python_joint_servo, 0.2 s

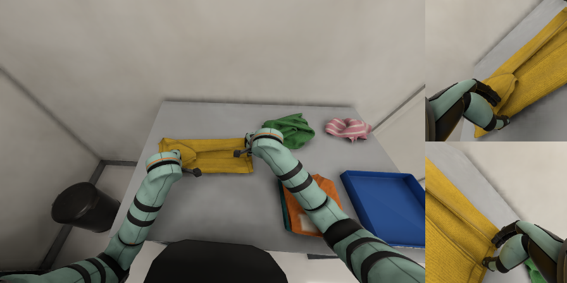R joints 34 19 -30 108 40 -106 74, 511 -99 27, 2 0 -100, 100 5 2, 30, tips 13 18 104, 18 60 105, 4 60 105. L joints 13 7 -22 129 27 -126 81, 414 156 32, 2 0 -100, -96 -28 -2, 29, tips 12 -18 105, 18 -60 105, 4 -60 105. Torso joints 231. Base. Camera 145 6 547, 61 6 -79, 8 -100 -1
right.servo_j([0.598, 0.336, -0.519, 1.876, 0.707, -1.857, 1.284])
right.gripper.move(0.030)
right.move_thumb(0.013, 0.018, 0.104)
right.move_index(0.018, 0.060, 0.105)
right.move_middle(0.004, 0.060, 0.105)
left.servo_j([0.227, 0.128, -0.387, 2.246, 0.465, -2.191, 1.409])
left.gripper.move(0.029)
left.move_thumb(0.012, -0.018, 0.105)
left.move_index(0.018, -0.060, 0.105)
left.move_middle(0.004, -0.060, 0.105)
torso.move(0.231)
base.move(0.000, 0.000, 0.000)

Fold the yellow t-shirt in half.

right.servo_j([0.579, 0.326, -0.507, 1.914, 0.739, -1.922, 1.302])
right.move_thumb(0.013, 0.018, 0.105)
right.move_index(0.017, 0.061, 0.105)
left.servo_j([0.221, 0.121, -0.389, 2.277, 0.520, -2.267, 1.437])
left.gripper.move(0.030)
left.move_thumb(0.012, -0.019, 0.105)
left.move_index(0.018, -0.061, 0.105)
left.move_middle(0.004, -0.061, 0.105)
